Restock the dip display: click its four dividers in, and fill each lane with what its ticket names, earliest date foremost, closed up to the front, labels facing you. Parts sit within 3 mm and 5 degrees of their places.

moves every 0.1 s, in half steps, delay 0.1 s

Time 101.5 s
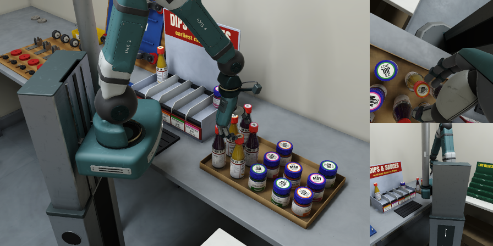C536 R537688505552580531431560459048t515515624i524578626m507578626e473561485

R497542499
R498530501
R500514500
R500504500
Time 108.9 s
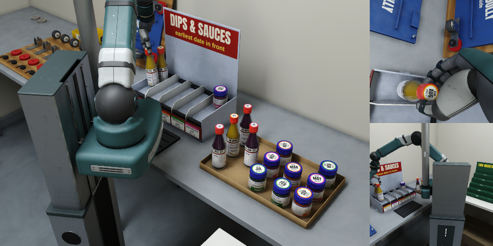C536 R457677627519591463478540589023t515529624i524567625m506567625e453584539

R500510500
R500506500
hold
hold
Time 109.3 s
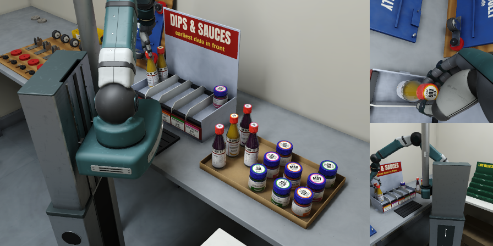C536 R458680627519591464478540589023t515529624i524567625m506567625e453585540

hold
R501494497t500510497
R502490499
hold
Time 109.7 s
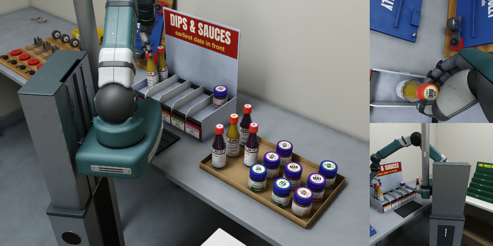C536 R458680627519591464478540589023t514529623i524567625m506566625e453585540

R502494499502500499500
R502498499
R502500499
R502502499
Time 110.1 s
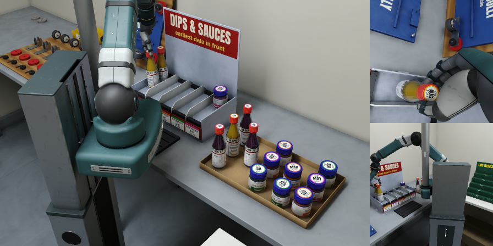C536 R458679627519592465478539589023t514528623i524566625m506566625e453585539

R502504499
hold
Rt503511498
hold
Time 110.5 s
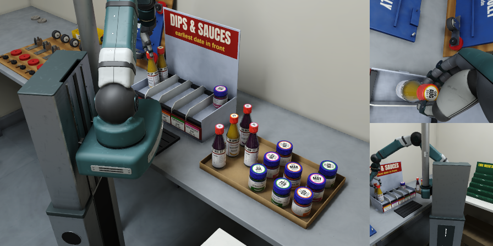C536 R458680627519592465478539589023t514528623i524566625m506566625e453585540

hold
R499498498t501506499i499495499m500498500
Rt499500500i500499500m500501500
Rt499498500i500502500m500502500
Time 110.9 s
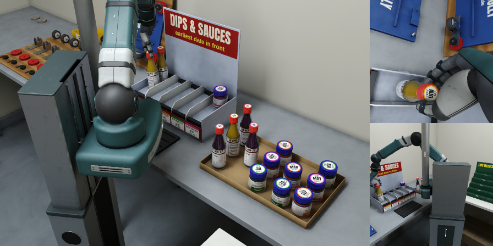C536 R458680627519592465478539589024t514528624i524567625m506567625e453585540

Rt500496500i500504500m500504500
R500500500t500492500i500508500m500508500
Rt501492500i500507500
Rt501495500
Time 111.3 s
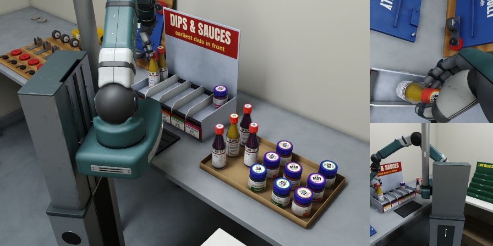C536 R458680627519592465478539589037t514522624i524573626m506573625e453585540

hold
hold
Rt500499500
R500498500
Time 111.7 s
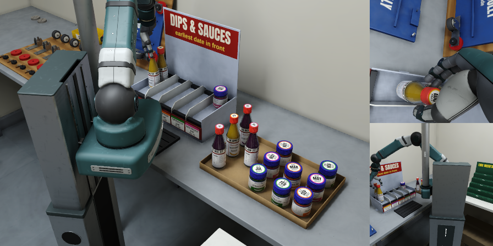C536 R458680627519592465478539589042t515518624i524576626m506576625e453585540

R500496500
R499490503
R499484503
R499476503
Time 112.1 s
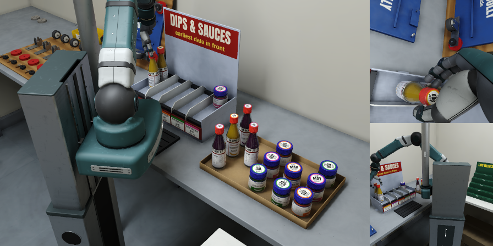C536 R458679627519592465478539589043t515518624i524576626m506576625e453585540

R498468501
R498456501
R499444503
R512448486499494498500
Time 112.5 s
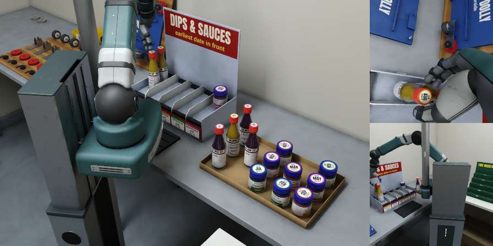C536 R458671628519592465478539589043t515518624i524576626m506576625e453583538

R537468454497486495500
R559486424493478492500
R573496409490474492500
R577502404490474492500
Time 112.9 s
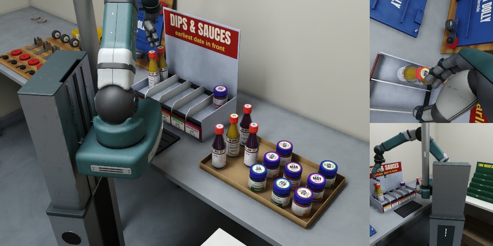C536 R467665617527590465469543585043t515518624i524576626m506576625e455577531

R578504401490474492500
R580506400490474492500
R581506399490476495500
R582508401488478496500
